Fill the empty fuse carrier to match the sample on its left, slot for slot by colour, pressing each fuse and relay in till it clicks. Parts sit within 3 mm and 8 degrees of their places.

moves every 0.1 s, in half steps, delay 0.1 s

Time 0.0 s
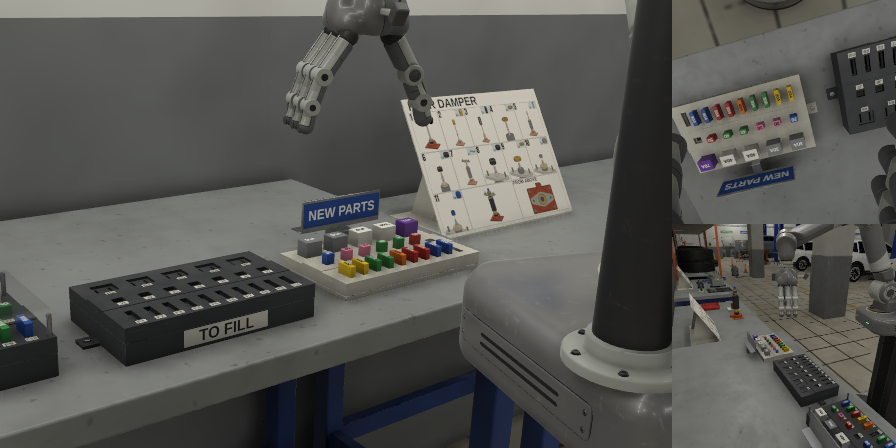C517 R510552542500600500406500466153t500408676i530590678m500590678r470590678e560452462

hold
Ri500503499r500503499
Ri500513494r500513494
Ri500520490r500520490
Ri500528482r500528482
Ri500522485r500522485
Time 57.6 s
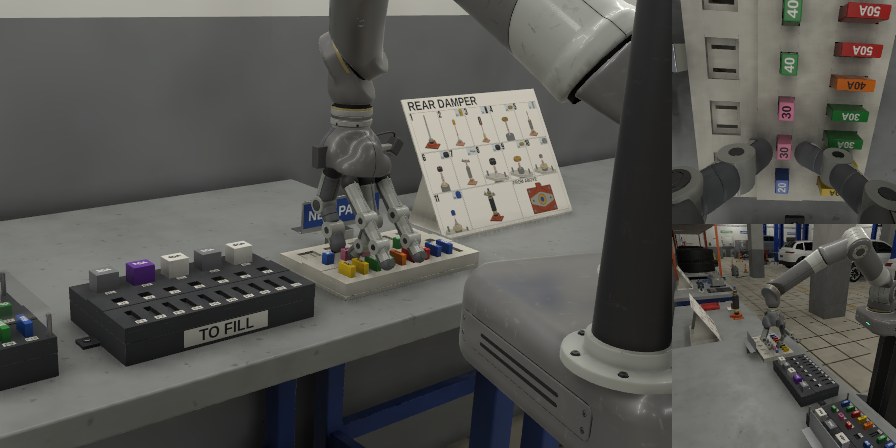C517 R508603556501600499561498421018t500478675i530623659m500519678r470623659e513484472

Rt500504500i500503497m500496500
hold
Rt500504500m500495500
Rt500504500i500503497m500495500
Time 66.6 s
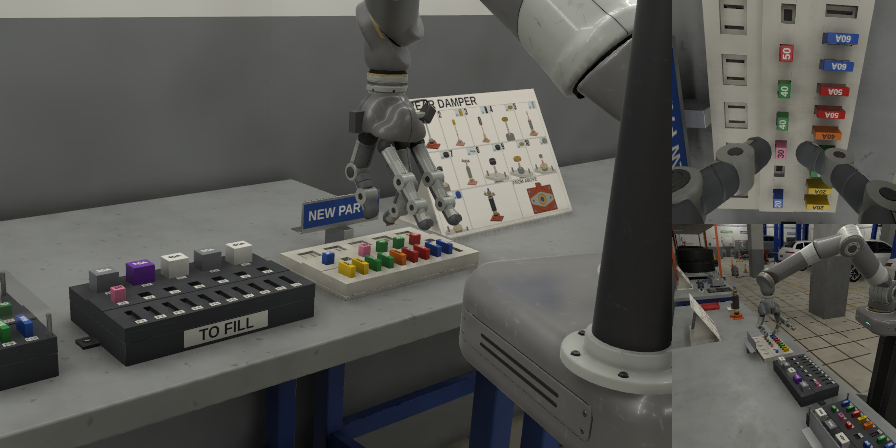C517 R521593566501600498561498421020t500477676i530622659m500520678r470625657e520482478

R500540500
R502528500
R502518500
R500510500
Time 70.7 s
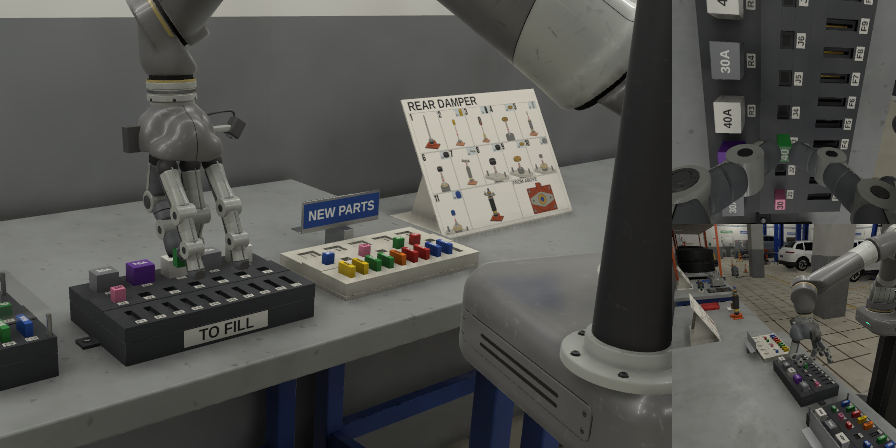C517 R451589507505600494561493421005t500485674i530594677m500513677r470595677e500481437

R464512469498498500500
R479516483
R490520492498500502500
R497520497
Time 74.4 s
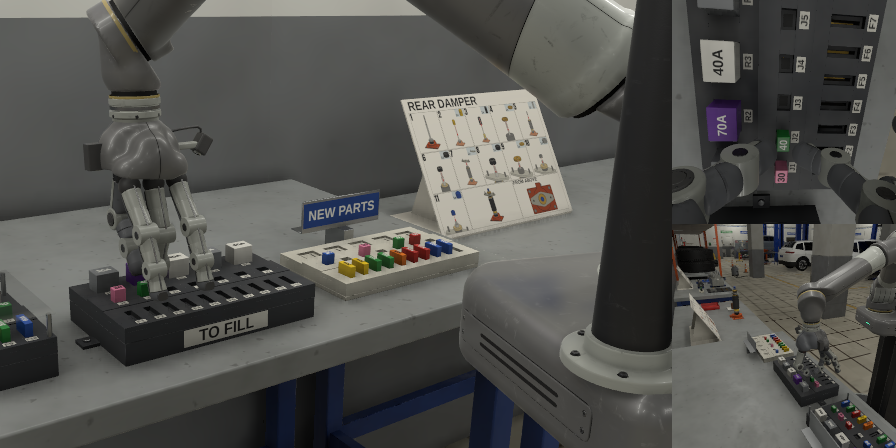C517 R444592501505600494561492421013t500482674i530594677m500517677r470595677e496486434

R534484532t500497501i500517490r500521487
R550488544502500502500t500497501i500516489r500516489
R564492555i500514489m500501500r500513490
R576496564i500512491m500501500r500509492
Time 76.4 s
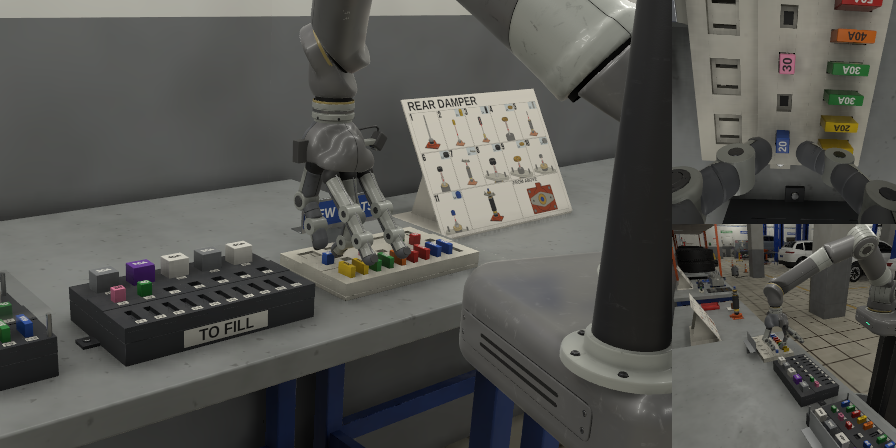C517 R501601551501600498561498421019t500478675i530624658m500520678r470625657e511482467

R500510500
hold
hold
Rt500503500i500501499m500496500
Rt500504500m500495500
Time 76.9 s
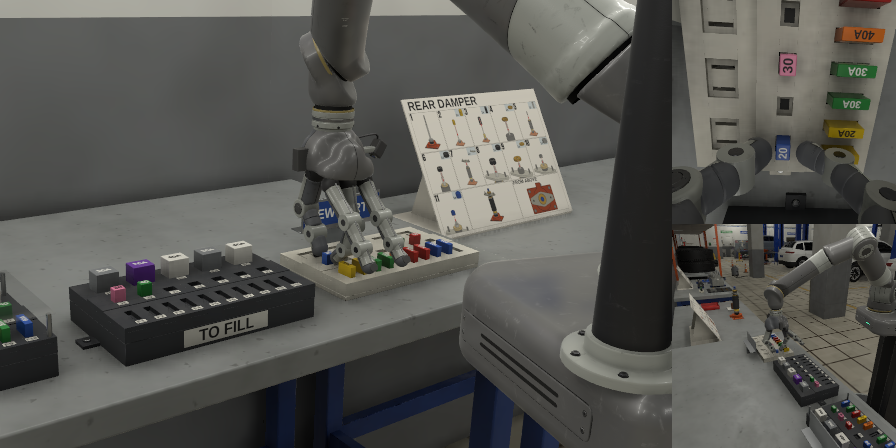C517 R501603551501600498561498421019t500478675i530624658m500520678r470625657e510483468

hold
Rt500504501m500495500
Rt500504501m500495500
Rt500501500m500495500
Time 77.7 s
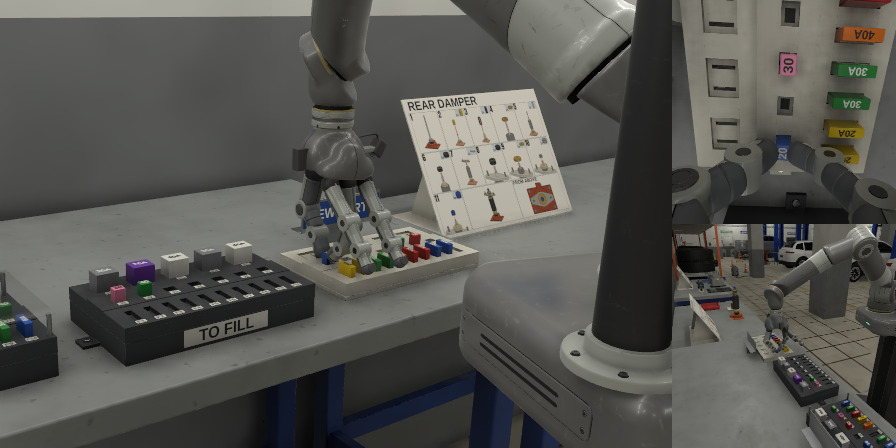C517 R501603551501600498561498421006t500484675i530619662m500512677r470621660e510483468

R500492500t500534480i500492506m500451465r500492506
R500478500i500492505r500492506
R498464498t500533481i500492505r500492505
R493456492i500493504r500492505
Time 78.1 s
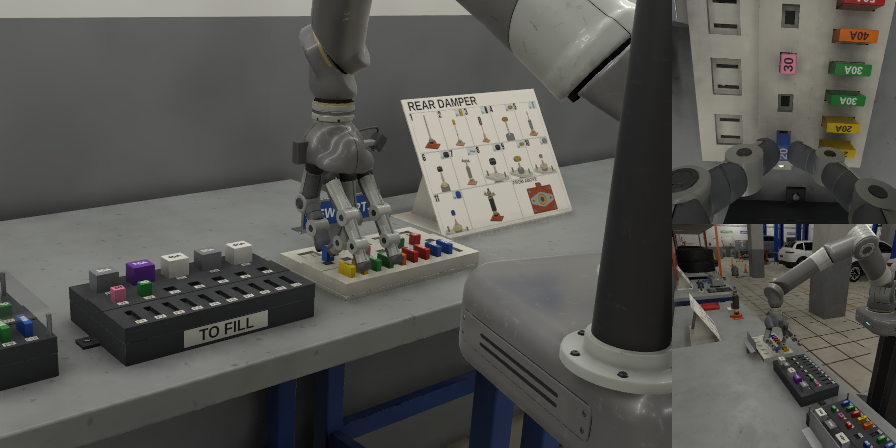C517 R501599551501600499561498421005t500485675i530609669m500512677r470612667e511482467

R485456486i500492505r500492505
R471466475498500498500i500493504r500492505
R455476461i500494503r500492505
R444486449497500497500r500492504
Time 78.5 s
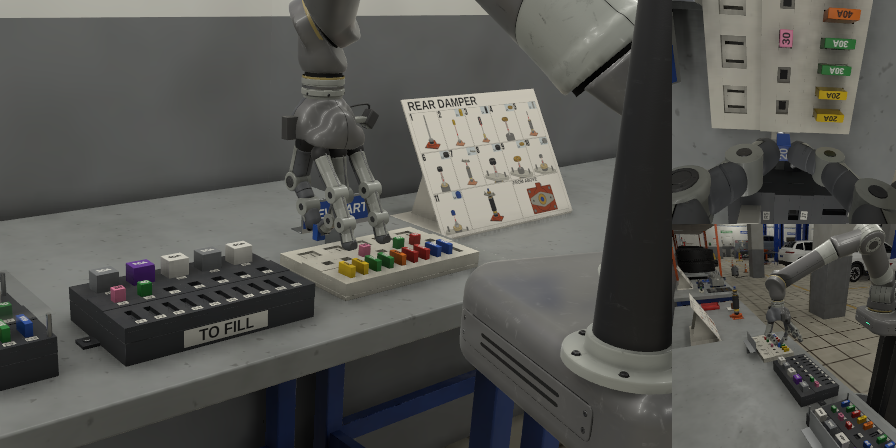C517 R496591547501600498561498421005t500485675i530601674m500512677r470603673e511478462

R437492443
R432498440i500497501
R432500440498500498500i500497501r500498501
R432500440
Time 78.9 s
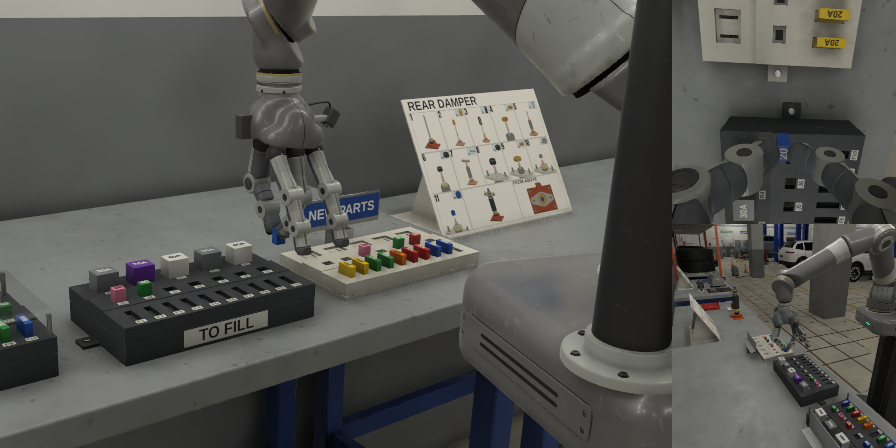C517 R481589533503600497561496421005t500485675i530597675m500512677r470596676e508477452

R433500440496500499500
R434500438
R432500440498500500500
R432500440498500500500
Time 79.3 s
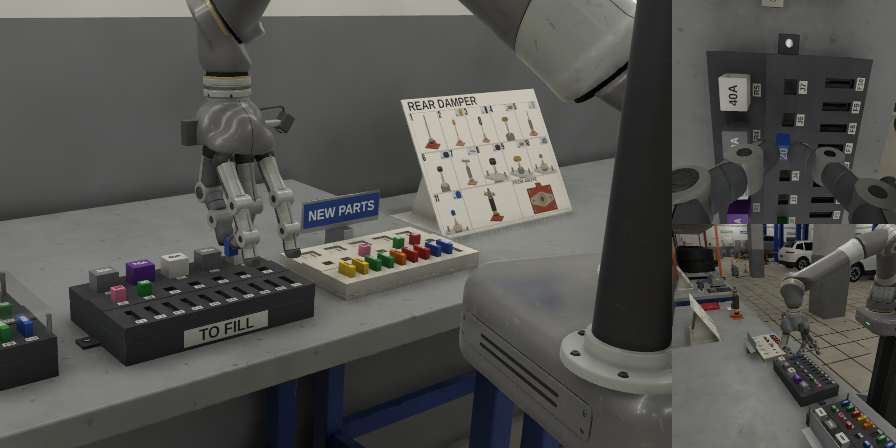C517 R466589520504600495561494421005t500485675i530595676m500512677r470595676e504478444

R439502443496500499500
R451504454
R461508465498500500500
R474514478
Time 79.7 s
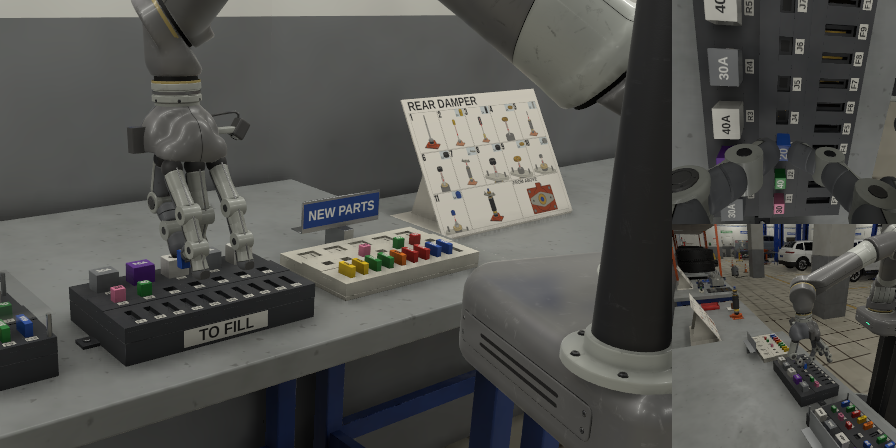C517 R453590509505600494561492421005t500485675i530595676m500512677r470595676e500481438

R486520489498498500500
R495522497
R500518500
R502510500
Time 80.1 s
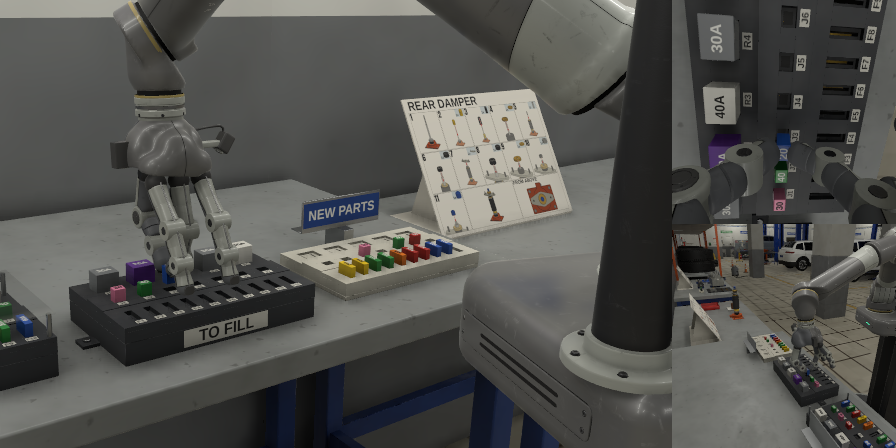C517 R450594506505600493561491421005t500485675i530595676m500512677r470595676e498484437

hold
hold
hold
R500500498503502503500
R500500498507502506500
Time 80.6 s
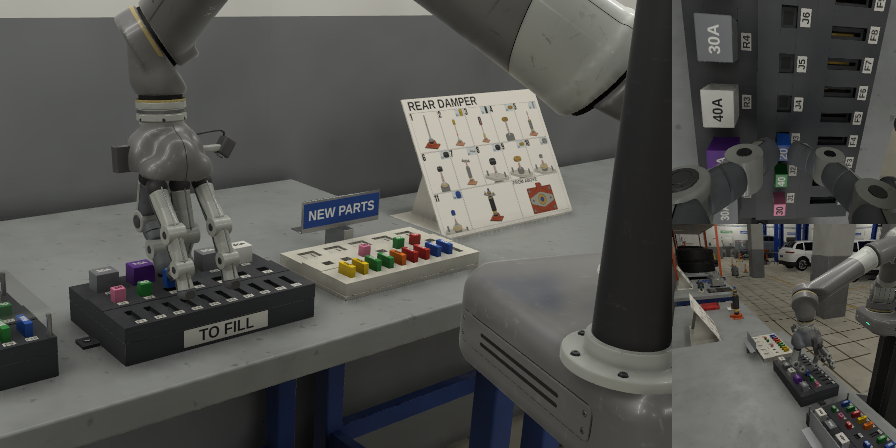C517 R450595506505600493561491421005t500485675i530595676m500512677r470595676e497485437

R502500498505500503500
R502502500
R500506500
R500508498
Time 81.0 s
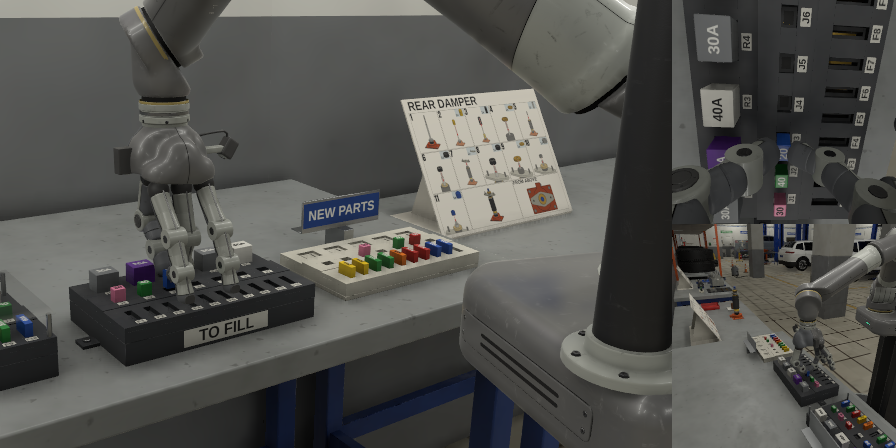C517 R450595506503600496561495421005t500485675i530595676m500512677r470595676e498483435

R500506498
R500504500
hold
R502502500
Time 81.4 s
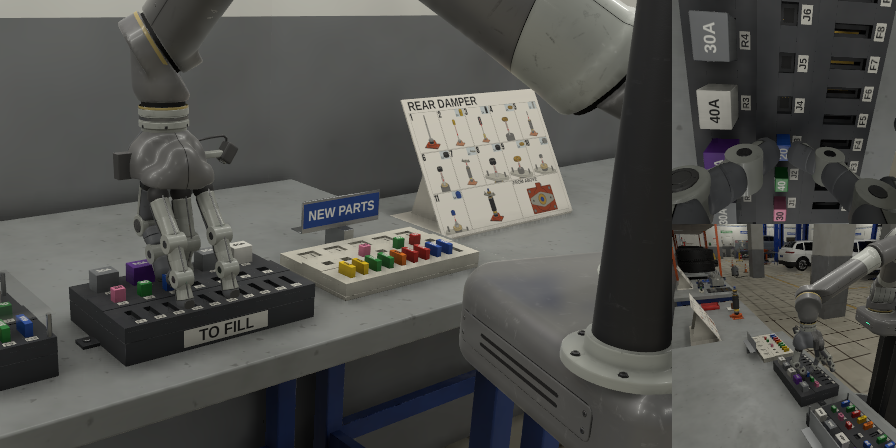C517 R450597506503600496561495421005t500485675i530595676m500512677r470595676e498484435

hold
R500500500
R500502500
R500514500
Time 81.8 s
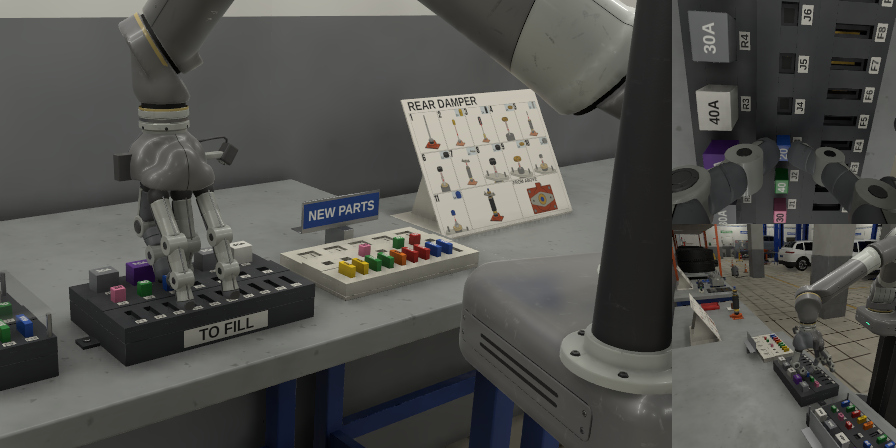C517 R450597506503600496561495421005t500485675i530595676m500512677r470595676e498484435

R500526500
R500528500
R500524500
R500508500
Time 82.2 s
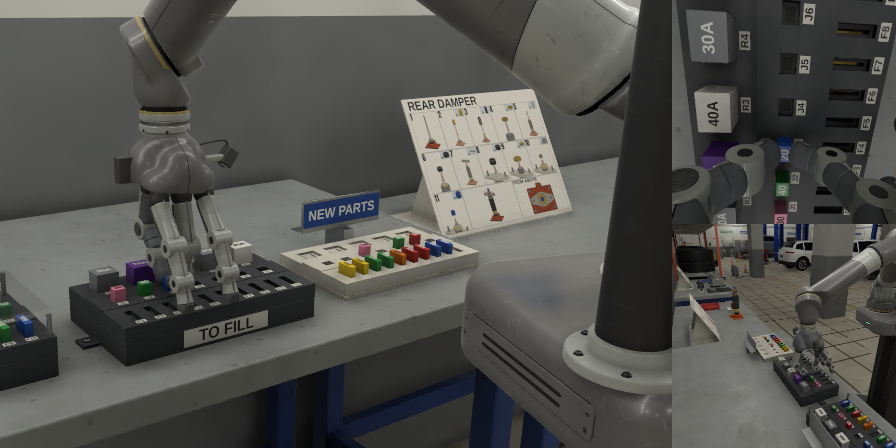C517 R450598506502600496561496421004t500486674i530595676m500513677r470595676e497485435

R500496500
R500494500
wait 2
R500498500t500517492m500472486
Rt500500499m500499500
R500496500t500498500m500501500
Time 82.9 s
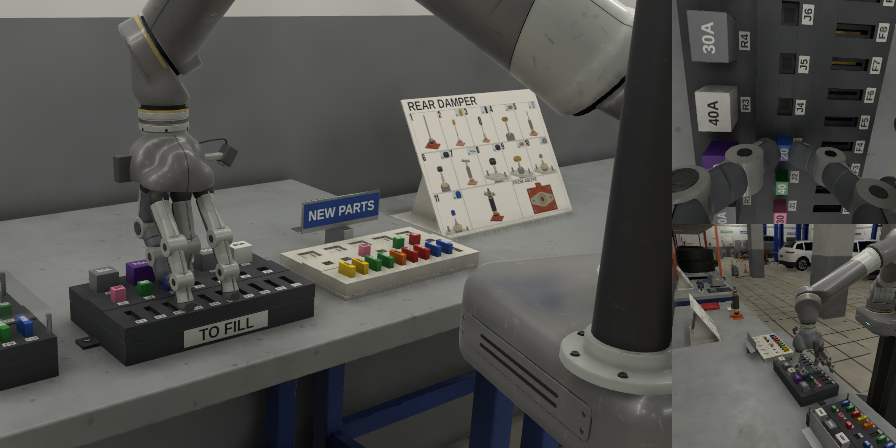C517 R450598506503600496561495421005t500485674i530595676m500513677r470595676e497484435

R500492500t500498500m500502500
R500480500t500497500m500502499
R502468500m500502499
R511470507i500508496m500504500r500508496
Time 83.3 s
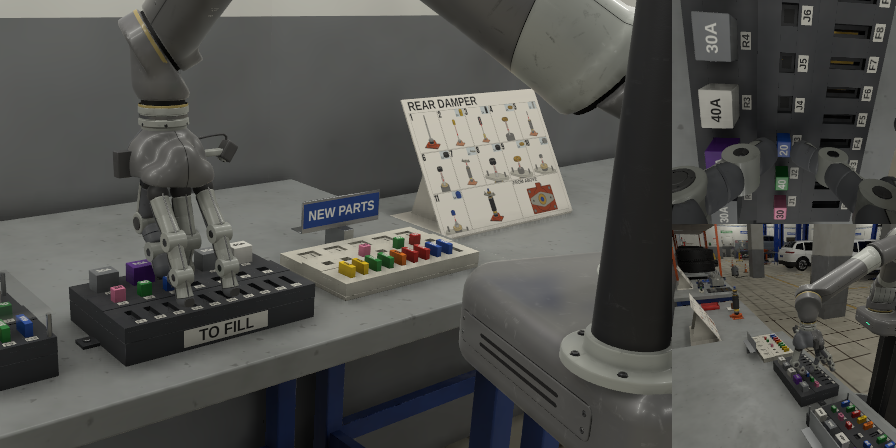C517 R450595506503600496561495421010t500482675i530595676m500515678r470595676e498483435

R519476517t500498501i500518490r500517491
R534484530500500500500t500498501i500520488m500503501r500523486
R550488542t500498501i500518488r500519487
R565492556i500513490
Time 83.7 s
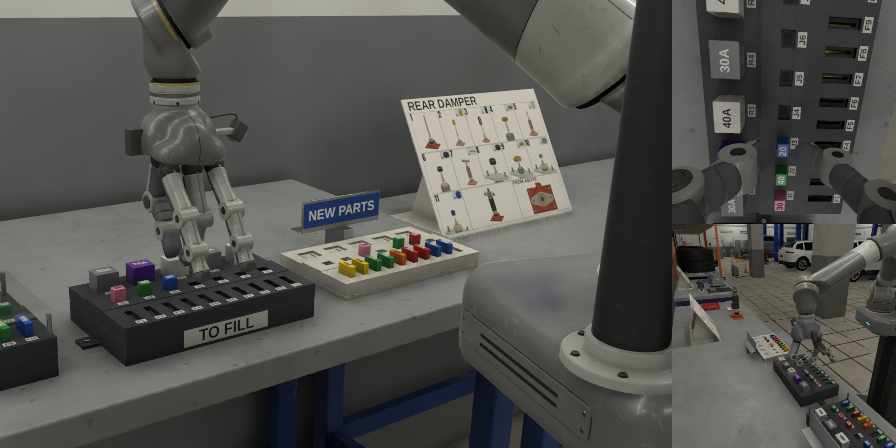C517 R455590510503600496561496421016t500480675i530610668m500519678r470610669e501480436

R575496566502500500500t500498500i500509493m500501500r500508493
R579498569
R582500565t500499500i500503498
R579500567
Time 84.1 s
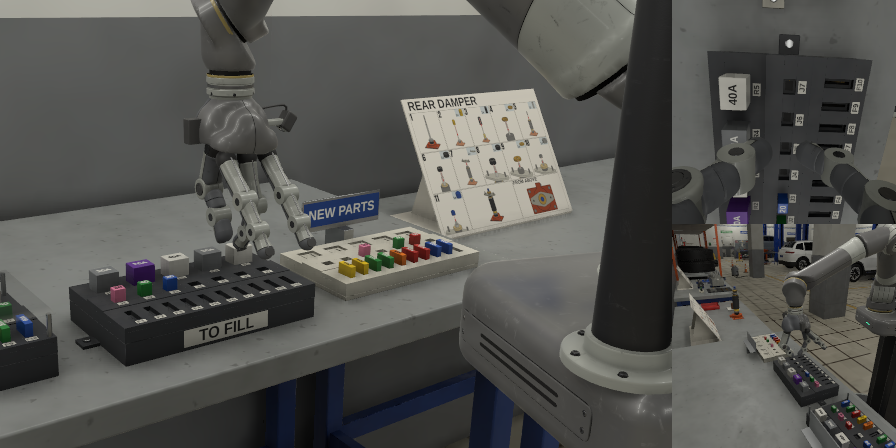C517 R471589523502600497561496421019t500478676i530624658m500520678r470623659e505477444

R579500567r500501499
R579500567i500501499
R579500567
R579500567502500500500
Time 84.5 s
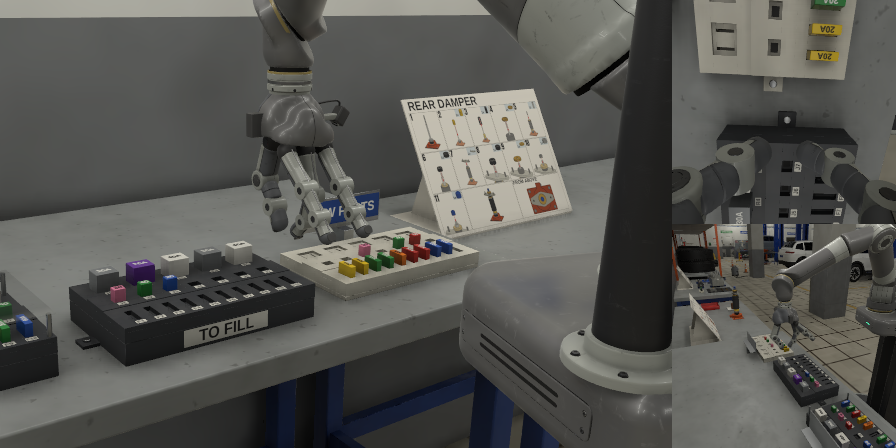C517 R489589538502600497561496421020t500478676i530623659m500520678r470624657e510476455

R579500567
R579498567
R579500569
R579500569
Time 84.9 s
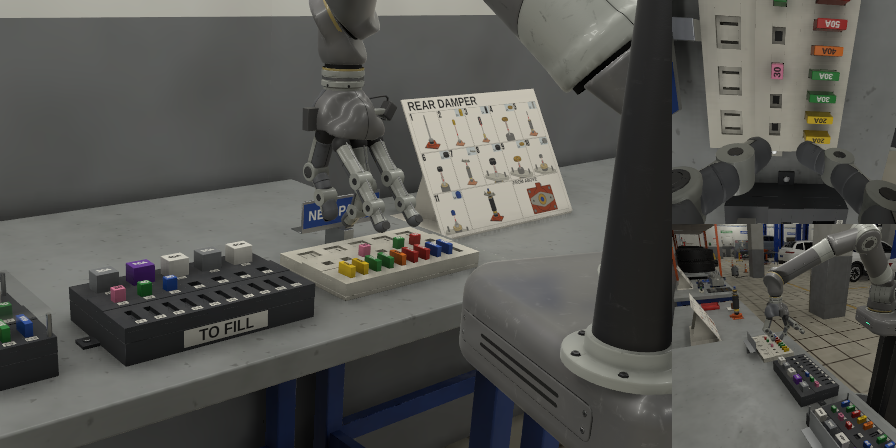C517 R506589553502600497561497421020t500478676i530623659m500520678r470624657e515477466

R577500566
R576500564502500502500
R572502561
R560508550
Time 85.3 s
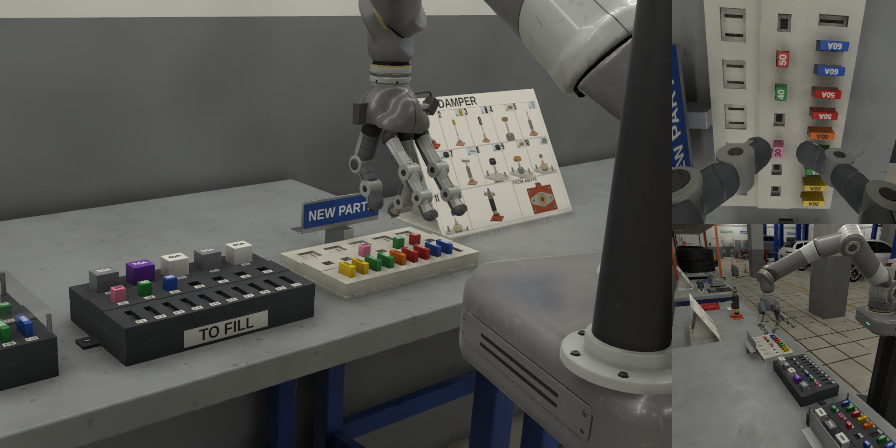C517 R522589566502600497561497421020t500478676i530623659m500520678r470624657e521481479

R545518537
R528532523
R515542514
R507544506
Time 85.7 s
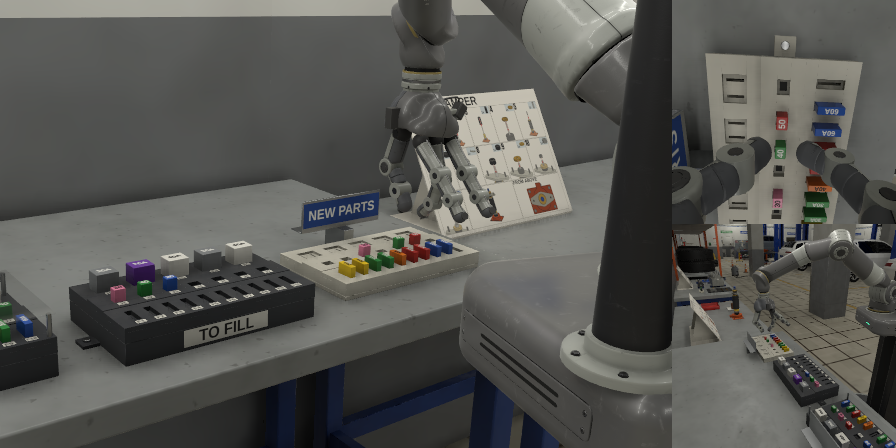C517 R534593577501600497561497421020t500478676i530623659m500520678r470625657e526486488

R502538502
R500528500
R500520500502500500500
hold
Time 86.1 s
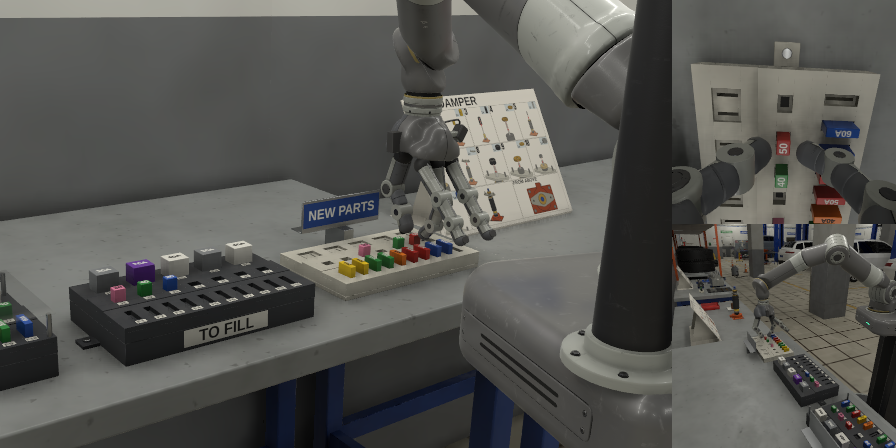C517 R535601578501600498561497421020t500478676i530623659m500520678r470625657e525490491

hold
hold
Rt500504500m500495500
hold
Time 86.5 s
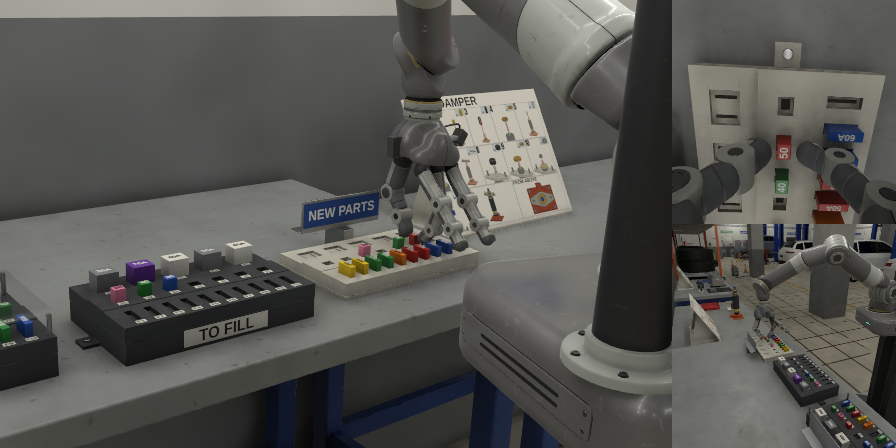C517 R535603578501600498561498421020t500478676i530623659m500520678r470625657e525490491

Rt500504500m500495500
Rt500504500m500495500
Rt500504500m500495500
Rt500501500m500498500
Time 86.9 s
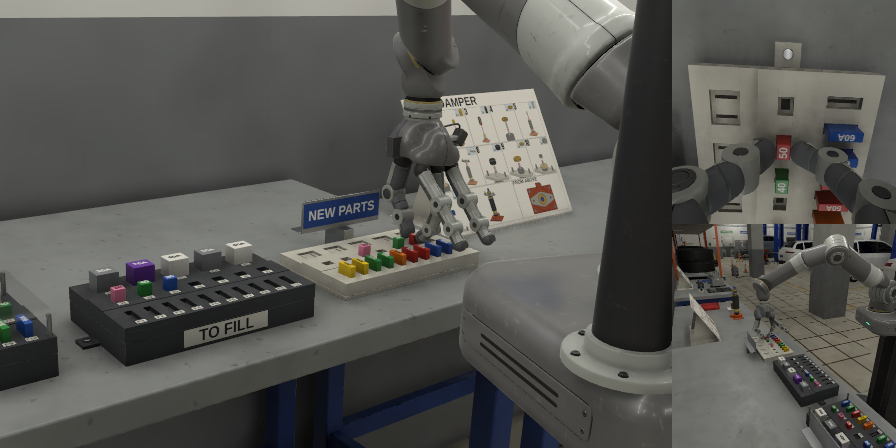C517 R535603578501600498561498421010t500482676i530623659m500515678r470625657e525490491

Rt500512495i500499500m500480491r500497503
Rt500524488i500496503m500462477r500493506
Rt500534480i500493506m500450464r500493506
Ri500493505m500452465r500492506
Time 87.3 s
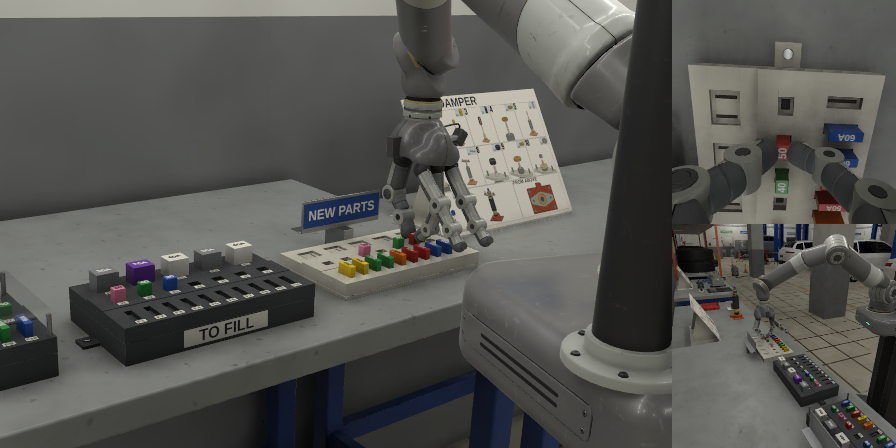C517 R535603578501600498561498421005t500483675i530617663m500512677r470621660e525490491

Rt500534480i500495504m500452465r500492506
R500496500t500533481i500495503r500492506
R500486500i500494504r500492505
R500470500r500492505
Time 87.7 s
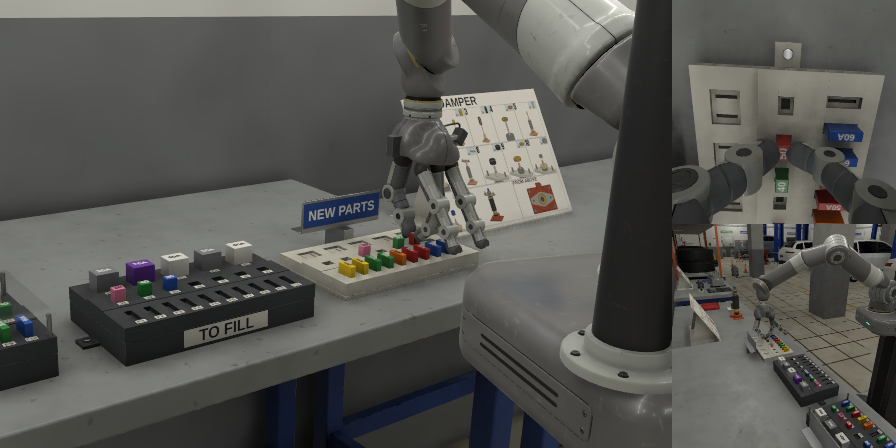C517 R535602578501600498561498421005t500484675i530610669m500512677r470612667e525490491

R495460495i500494504r500492505
R488454489r500492505
R476458478r500492504
R460468467498502498500
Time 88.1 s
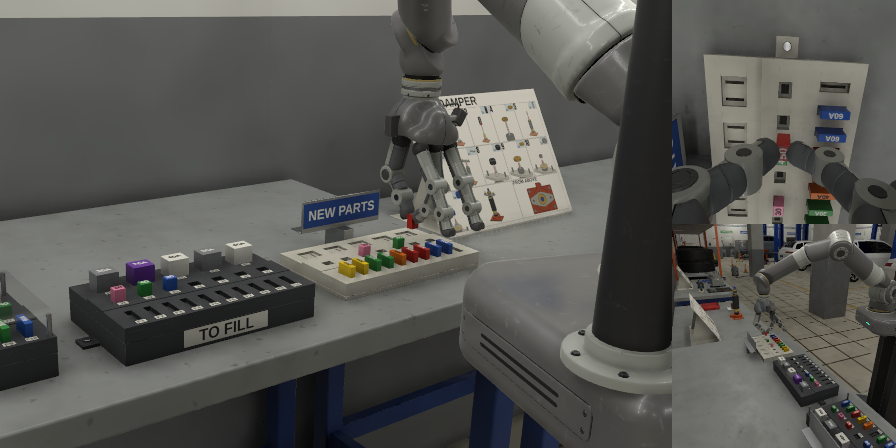C517 R534593576501600499561499421005t500484675i530604673m500512677r470602673e525486487

R445480453
R433490444i500501499r500496501
R430496439496500499500
R426498436
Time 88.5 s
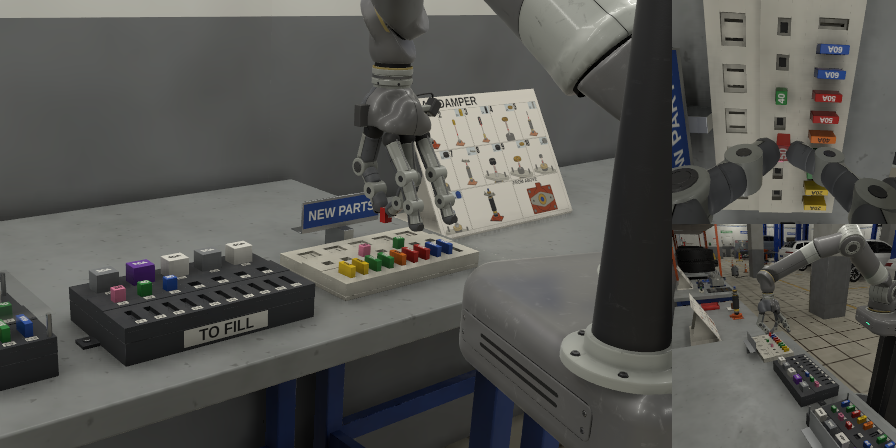C517 R520589565502600498561498421005t500484675i530603673m500512677r470596676e520480478

R426502436i500498501
R426500436498498498500
R426500436i500496502
R426500436496500499500
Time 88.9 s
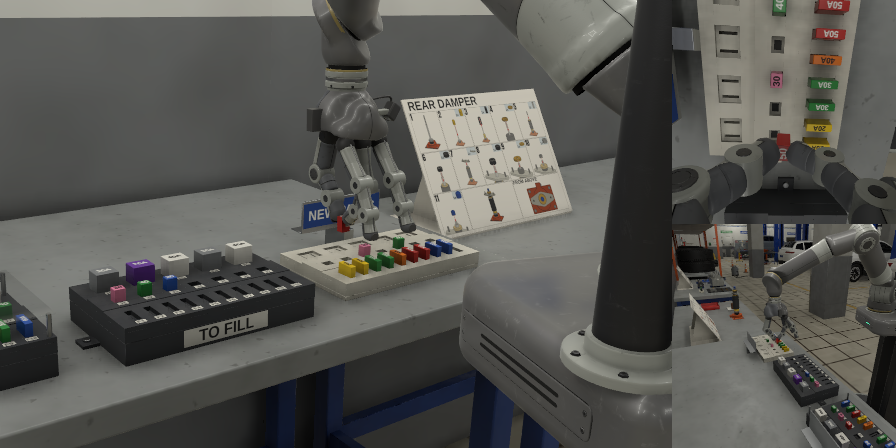C517 R504589551503600497561496421005t500484675i530602673m500512677r470594676e514478466

R428500437
R426500436498500500500i500497501
R426500436498500498500
R426500436
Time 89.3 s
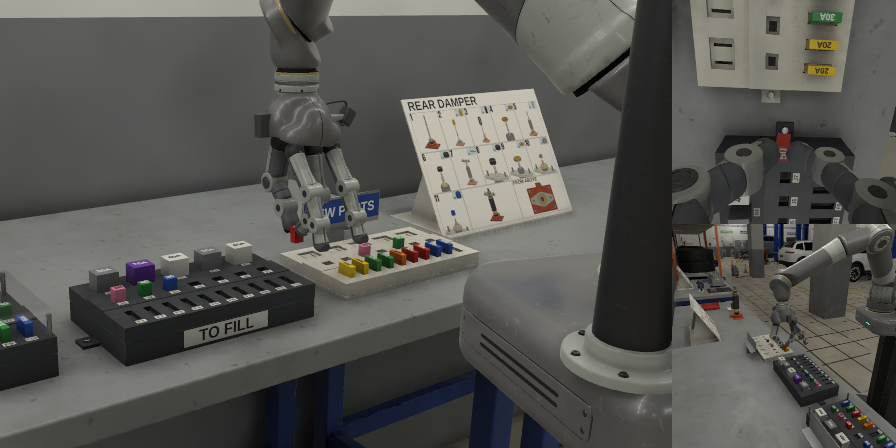C517 R487589536504600496561494421005t500484675i530599675m500512677r470594676e509477455

R428500439496500499500i500497501
R430500439
R438502445
R450506456498500500500
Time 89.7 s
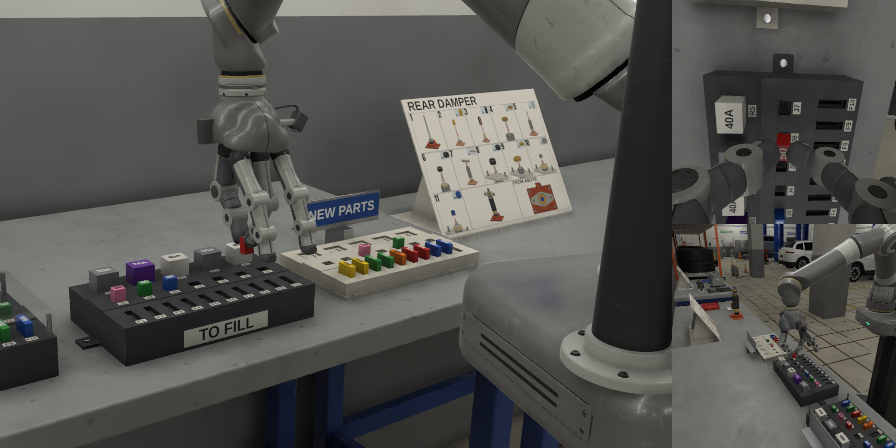C517 R471589523505600494561492421005t500484675i530595676m500512677r470594676e505478446

R465510472
R481518485
R492522492
R497520495
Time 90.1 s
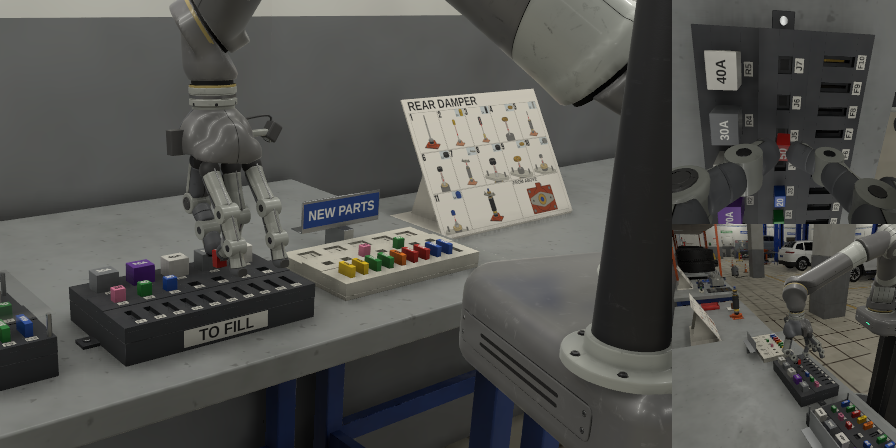C517 R464592517505600493561492421005t500484675i530595676m500512677r470594676e502480443

R500514500
R502506500
hold
hold
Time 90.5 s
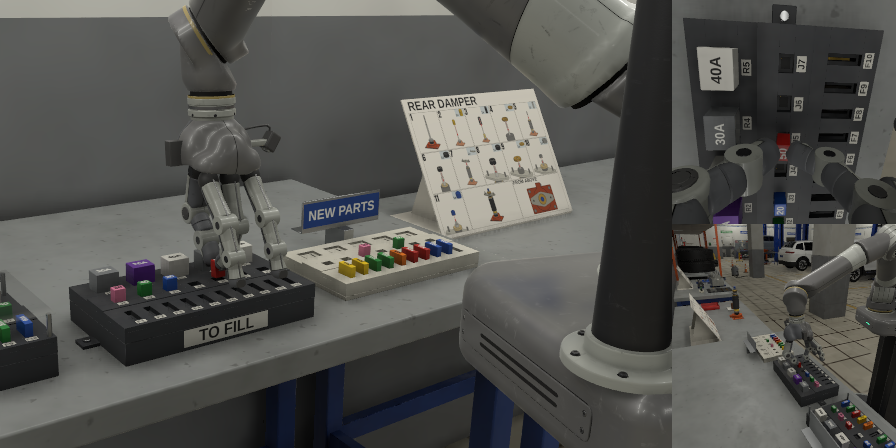C517 R464595517505600493561492421005t500484675i530595676m500512677r470594676e501482443

R500500500
R500500500503500503500
R500498498509500506500
R503498497509500506500
R503502497505500503500
